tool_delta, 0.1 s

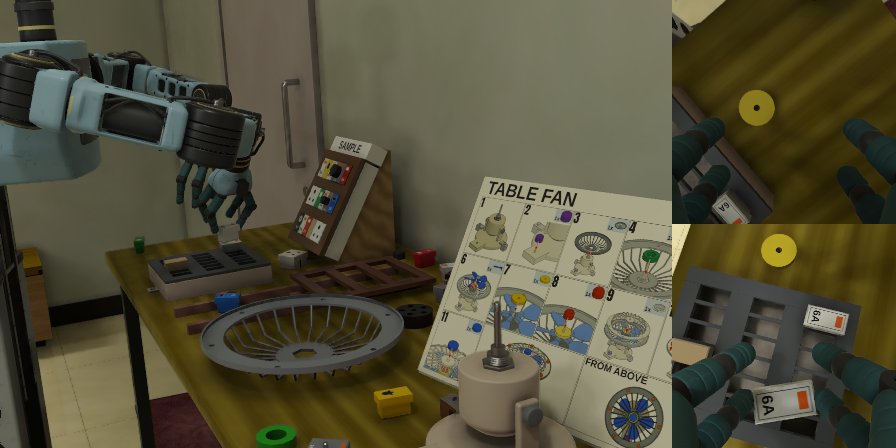R -255 353 1585, -29 89 35, 78 1 62, 37, tips 19 -26 131, 19 26 131, -19 29 132, -19 -29 132. L -334 331 1747, -25 96 7, 28 0 96, 78, tips 19 47 131, 19 -47 131, -19 -47 131, -19 47 131. Base. Camera 481, -1 23 97, 100 6 0

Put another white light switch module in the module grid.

R516532516480502535500t500499500i500500500m500490498r500511498 L500500500500500500501t500500500i500500500m500500500r500500500 B500500500
